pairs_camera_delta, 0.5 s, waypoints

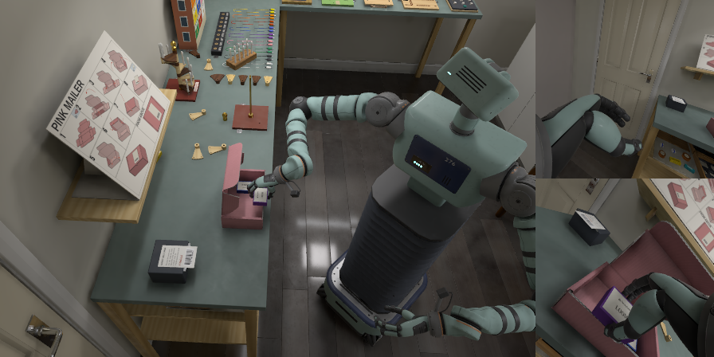R -27 61 1351, -20 61 77, -98 -16 -13, 46, tips 12 8 104, 18 66 105, 4 66 105. L 315 371 1043, -64 -16 75, 72 -46 52, 34, tips 13 -16 105, 17 -63 105, 3 -62 105. Base. Camera 2042, 2 -63 -78

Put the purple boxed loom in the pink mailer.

R: position x=-59 y=+41 z=+22 rotation rx=-0.4 ry=-0.2 rz=+0.2 grip=-15 thumb thumb_x=+0 thumb_y=+14 thumb_z=-1 index index_x=-1 index_y=-8 index_z=-1 middle middle_x=+0 middle_y=-4 middle_z=-1 | L: position x=+0 y=-1 z=+0 grip=+1 thumb thumb_x=+0 thumb_y=+0 thumb_z=+0 index index_x=+0 index_y=+0 index_z=+0 middle middle_x=+0 middle_y=+0 middle_z=+0 | base forward=+0 left=+0 turn_left=+0.0
